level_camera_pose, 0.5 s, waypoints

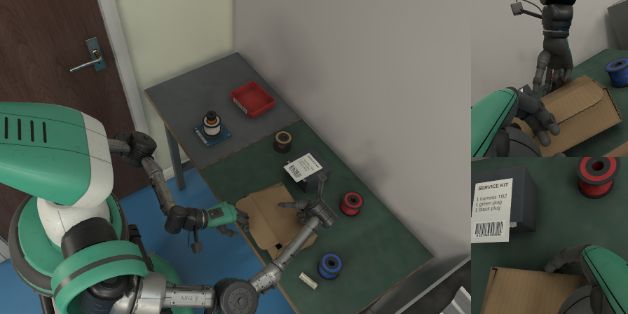R 189 1140 636, -68 61 42, 73 62 28, 76, tips 15 4 124, 24 92 125, 8 99 125, -10 40 66, -22 39 60. L 25 1132 547, 47 88 1, -80 43 -41, 16, tips 15 -27 125, 23 -61 124, 6 -55 121, -10 -40 65, -22 -39 59. Base. Camera 1235, 1 81 59, 100 -1 0
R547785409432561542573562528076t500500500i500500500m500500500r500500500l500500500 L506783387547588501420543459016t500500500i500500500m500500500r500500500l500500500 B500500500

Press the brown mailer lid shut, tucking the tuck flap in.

R548785409425554539565572524055i499497500m497483500 L517788392562578508429560464031i501494501m501476507
